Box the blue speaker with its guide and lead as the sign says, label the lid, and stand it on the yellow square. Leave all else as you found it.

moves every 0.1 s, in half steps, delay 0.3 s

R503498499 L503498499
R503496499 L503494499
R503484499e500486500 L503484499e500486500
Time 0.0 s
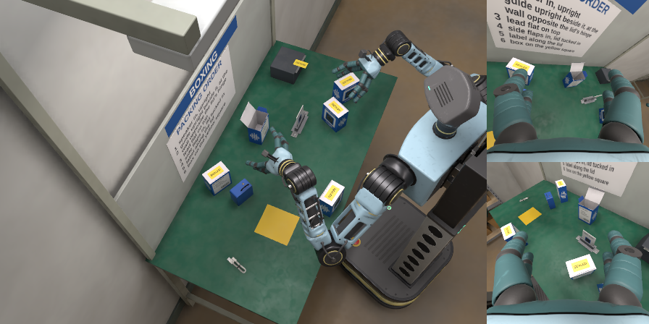C561 R564851518423552464465511593112t519434631i519566631m481566631r481434631e660877541 L491838448452546574561457566112t519566631i519434631m481434631r481566631e541879377

R503470499e500470500 L503470499e500470500
R503452499e500454500 L503452499e500454500
R503440499e496444503 L504440500e494442499
R503434499e494440503 L504432500e489436499
R503438499e495442502 L503438499e494440499
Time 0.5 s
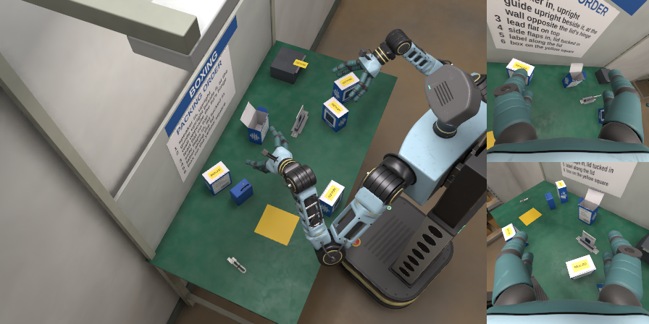C561 R564848518423552464465511593112t519434631i519566631m481566631r481434631e659873541 L491835448452546574561457566112t519566631i519434631m481434631r481566631e541875377

R503444499e498446499 L503442499e498444499
R503446499e501448498 L503446499e502448501
R503446499e500446500 L503444499e500446500
R503446499e500446500 L503446499e500448500
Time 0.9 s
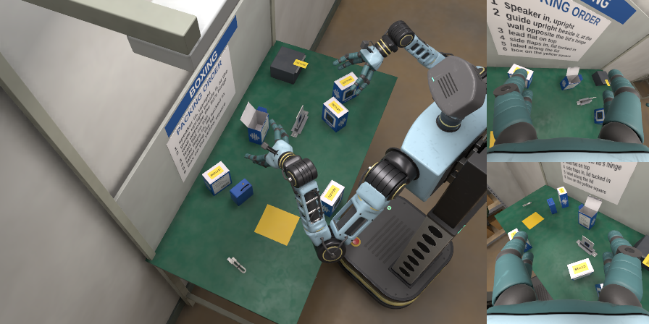C561 R564838518423552464465511593112t519434631i519566631m481566631r481434631e659865542 L491825448452546574561457566112t519566631i519434631m481434631r481566631e540867377

R502446501e500448500 L503446499e500448500
R504446502e500448500 L503446499e500448500
R504448500e500448500 L503446499e500448500
R503452499e503450499 L503450499e503450499
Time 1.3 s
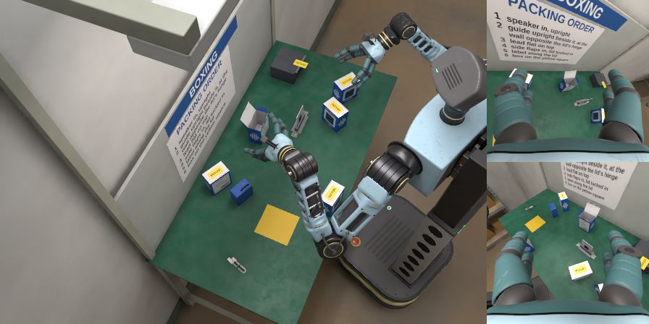C561 R564829518423552464465511593112t519434631i519566631m481566631r481434631e659856542 L491816447452546574561457566112t519566631i519434631m481434631r481566631e540858377

R503462499e507456495 L504460500e511458501
R503476499e507470495 L504476500e511474501
hold
hold
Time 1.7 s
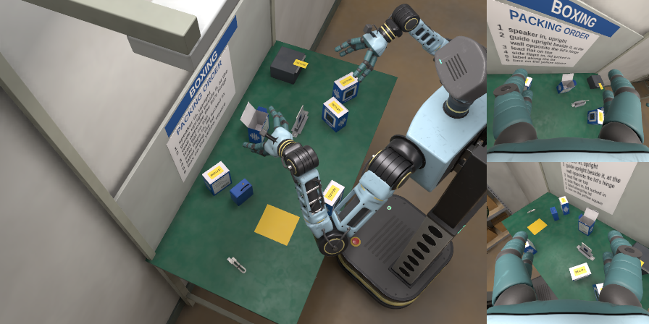C561 R564821518423552464465511593112t519434631i519566631m481566631r481434631e659847542 L491808447452546574561457566112t519566631i519434631m481434631r481566631e540849377

hold
R501514507497514496500t500503500i500497500m500497500r500503500 Lt500497500i500504500m500504500r500496500
R500532513496528491500t500505500i500495500m500495500r500505500 Lt500488500i500512500m500512500r500488500
R497556523493546483500t500505500 Lt500491501i500508501m500508501r500492501
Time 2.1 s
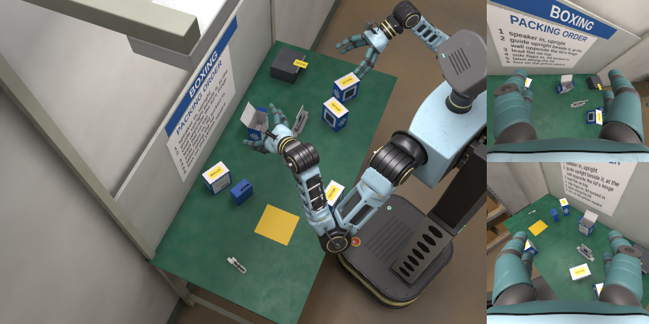C561 R564818518423552464465511593112t519434631i519566631m481566631r481434631e660844541 L491805447452546574561457566112t519566631i519434631m481434631r481566631e541846377

R494570533492560477500t500504500i500496500m500496500r500504500 Lt500496501i500506502m500506502r500494502
R492580537491568475500i500497501m500497501r500503501 Lt500497500i500503500m500503500r500497500
R492584537490572472500t500505501i500491502m500491502r500509502 Li500502499m500502499r500498499
R491586534490574472500t500501500i500498500m500498500r500502500 Lt500498499
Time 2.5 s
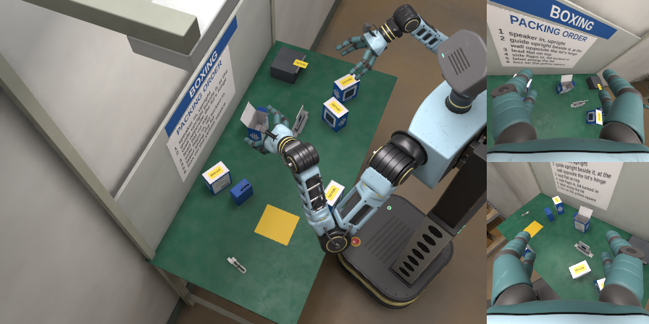C561 R563823520421555474478514596107t519439631i519561631m481561631r481439631e662845540 L491805448452546574561457566098t519557632i519442632m481442632r481558632e541846377

R494588533490576472500t500504501i500494501m500494501r500506501 Lt500501499i500498499m500498499r500502499
R493586535492576473500t500500499i500502499m500502499r500498499 Lt500497500i500505501m500505501r500495501
R492588537492576473500t500504501i500496501m500496501r500504501 L503498499t500501500i500500499m500500499r500500499
R489588537492574473500t500497499i500503498m500503498r500496498 Lt500496501i500506501m500506501r500494501
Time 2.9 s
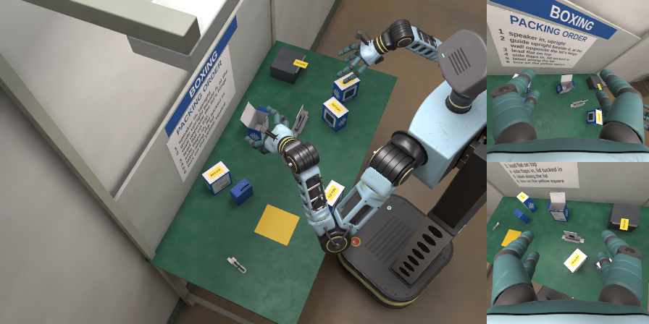C561 R561837527426567501520521596096t519443632i519555633m481555633r481445633e661848537 L491805448452546574561457566093t519554632i519445632m481445632r481555632e541846377

R489588537490574472500i500503499m500503499r500497499 Lt500501500i500500499m500500499r500500499
R489588537490574472500t500497499
R489588537490574472500e431500468 Lt500501499
R489586537490574472500e428496465 Li500499500m500499500r500501500
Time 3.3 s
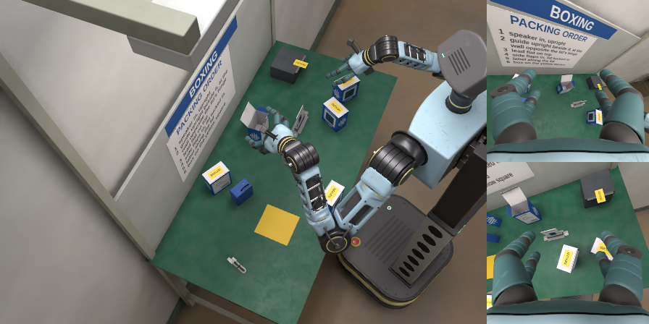C561 R560853534443578526561520577094t519445632i519554632m481554632r481446632e654851532 L491805447452546574561457566090t519553632i519447631m481447631r481553631e541846377

R489582537492570473500e425498449
R490570531492560476500e430500440
R495556522494548481500e441500444
R499536511497530489500e463500463
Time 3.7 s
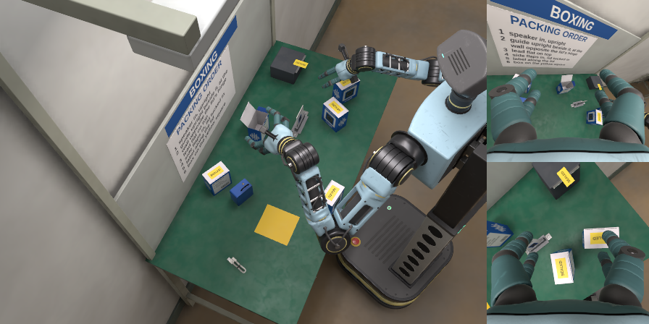C561 R558870542475588539592510537100t519442631i519558631m481558632r481442632e640852525 L491805447452546574561457567090t519553631i519447631m481447631r481553631e541846377

hold
hold
hold
hold
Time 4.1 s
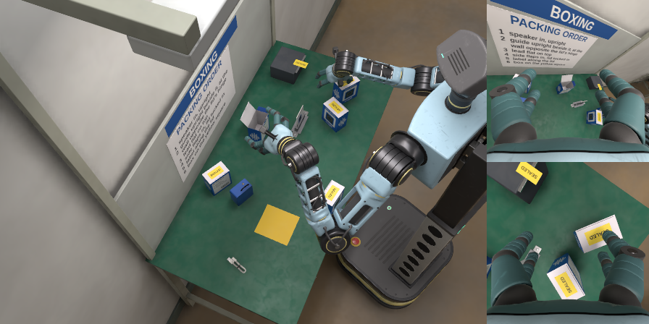C561 R557878545494591540599501513100t519442631i519558631m481558631r481442632e633852518 L491805447452546574561457566090t519553631i519447631m481447631r481553631e541846377

hold
hold
hold
R504498502 L506496501
hold
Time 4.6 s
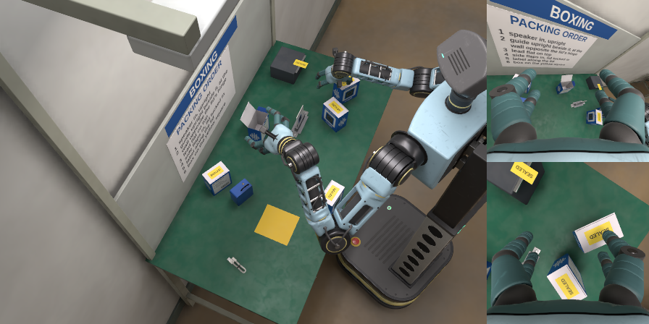C561 R557879546495591541599500511100t519442631i519558631m481558631r481442632e633852517 L491805447452546574561457566090t519553631i519447631m481447631r481553631e541846377

hold
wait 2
R503498499 B501502503
B503509513
B505519526
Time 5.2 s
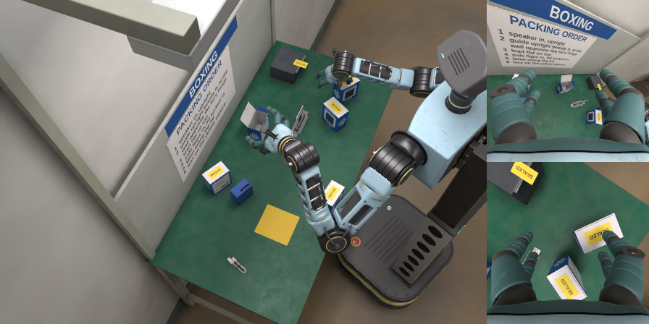C561 R557879546495591541599500511100t519442631i519558631m481558631r481442632e633852517 L492805448452546574561457566090t519553631i519447631m481447631r481553631e541846377

L497502494 B507528539
R495498493501500498500 B509537551
B511544561
B512549568
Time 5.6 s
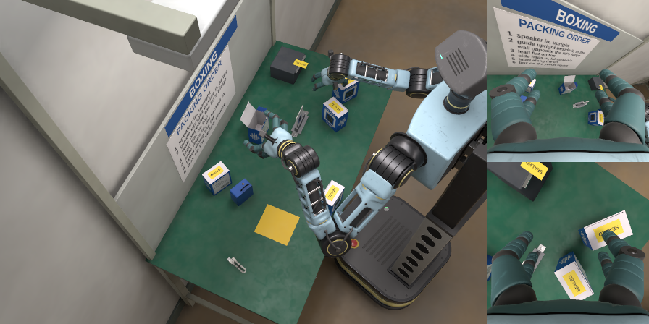C561 R550879542493591540599501515100t519442631i519558631m481558631r481442632e626852515 L489804441449546572559458569090t519553631i519447631m481447631r481553631e540846372

B512552572
B512553574
B512552573
B511550570
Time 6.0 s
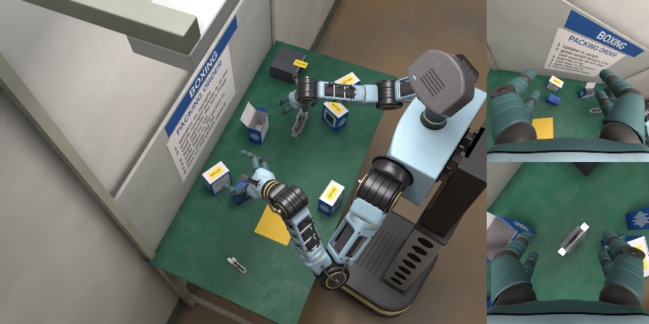C561 R516879515487591538595500532100t519442631i519558631m481558631r481442632e596852503 L473805405437546562546457578090t519553631i519447631m481447631r481553631e537846346

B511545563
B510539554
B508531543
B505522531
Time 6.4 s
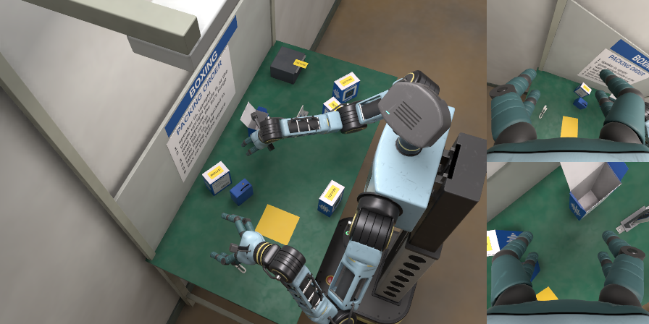C561 R482879474479591535585500552100t519442631i519558631m481558631r481442632e563852480 L464805357425546547527457586090t519553631i519447631m481447631r481553631e539846314

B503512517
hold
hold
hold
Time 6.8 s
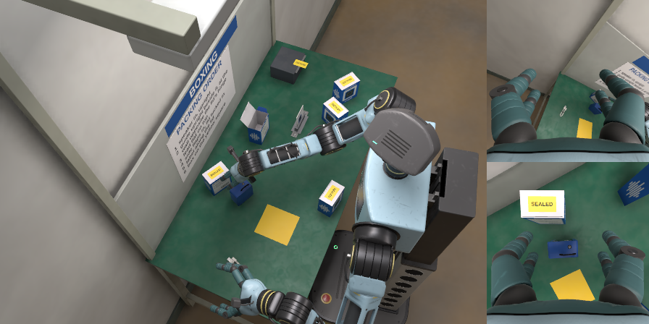C561 R466879445474591532578500563100t519442631i519558631m481558631r481442632e545852463 L464805327419546537515457589090t519553631i519447631m481447631r481553631e544846295

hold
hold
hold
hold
